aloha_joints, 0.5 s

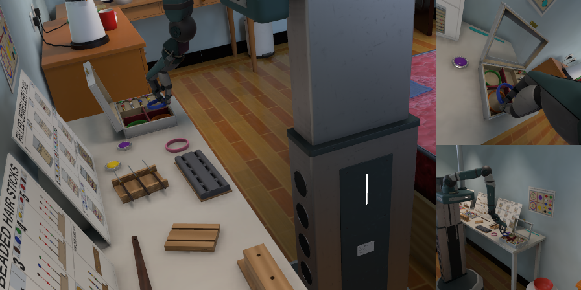R joints -44 69 111 -33 0, 386 332 81, -6 -5 -100, 72 69 -8, 0, tips 15 39 124, 16 54 125, 7 45 63. Torso joints 881. Base. Camera -936 514 615, 86 -21 -47, -30 -94 -14
[-0.763, 1.201, 1.942, -0.569, 0.003, 0.00, 0.015, 0.039, 0.124, 0.016, 0.054, 0.125, 0.007, 0.045, 0.063, 0.881, 0.000, 0.000, 0.000]

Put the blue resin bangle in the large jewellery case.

[-0.765, 1.269, 1.893, -0.589, 0.004, 0.00, 0.016, 0.047, 0.122, 0.017, 0.046, 0.123, 0.007, 0.045, 0.063, 0.881, 0.000, 0.000, 0.000]
